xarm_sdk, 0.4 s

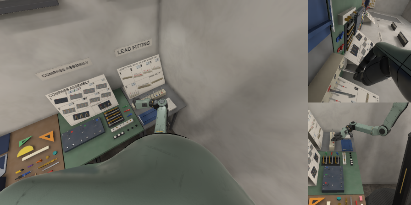R 591 304 902, 60 69 -41, -71 70 14, 0, tips 21 47 149, 22 67 151, 8 53 80, -13 50 71. Base. Head 14 56. Camera 99 18 1689, 54 14 -83, 25 -97 0
arm.set_servo_cartesian([590.6, 304.2, 902.1, 161.7, 64.5, -151.2])
arm.set_gripper_position(0)
arm.move_thumb(21.1, 46.7, 148.9)
arm.move_index(22.0, 66.9, 151.0)
arm.move_middle(8.4, 53.3, 79.8)
arm.move_ring(-13.3, 50.0, 71.1)
base.move(0.0, 0.0, 0.0)
head.move(14.3, 56.2)

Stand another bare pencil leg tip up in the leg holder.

arm.set_servo_cartesian([591.1, 304.3, 894.0, 161.8, 64.5, -151.2])
arm.set_gripper_position(2)
arm.move_thumb(21.5, 51.8, 146.9)
arm.move_index(22.7, 61.7, 149.5)
arm.move_middle(8.4, 53.4, 79.9)
arm.move_ring(-13.3, 49.9, 71.3)
base.move(0.3, 0.0, 0.0)
